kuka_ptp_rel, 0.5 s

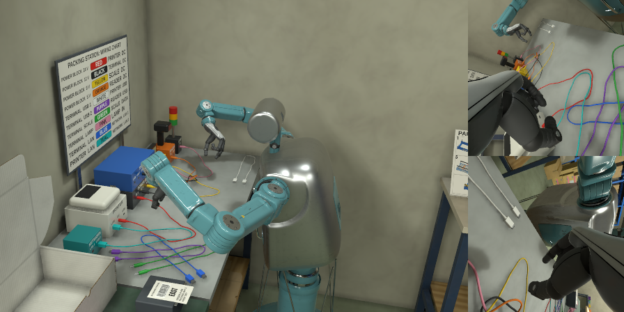R joints 117 67 -88 94 145 -102 -135, 453 -278 129, 18 54 -83, -95 31 0, 24, tips 15 19 125, 15 74 126, 6 43 75. L joints 125 76 -78 101 126 -86 -61, 484 331 196, 27 0 -96, 0 100 0, 12, tips 18 -28 106, 18 -66 107, 7 -43 74. Torso joints 142. Base. Camera -11 1639 974, 17 -90 -40, -98 -20 4

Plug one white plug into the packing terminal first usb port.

R: PTP_REL {A1 -12.92, A2 13.96, A3 -0.85, A4 12.20, A5 -0.24, A6 -0.93, A7 -25.97}
R: GRIP(13.0)
R: SET_thumb({thumb_x -0.1, thumb_y 2.5, thumb_z 0.0})
R: SET_index({index_x 0.2, index_y 0.5, index_z 0.1})
L: PTP_REL {A1 0.01, A2 0.07, A3 0.01, A4 0.05, A5 0.02, A6 0.00, A7 -0.01}
L: GRIP(11.9)
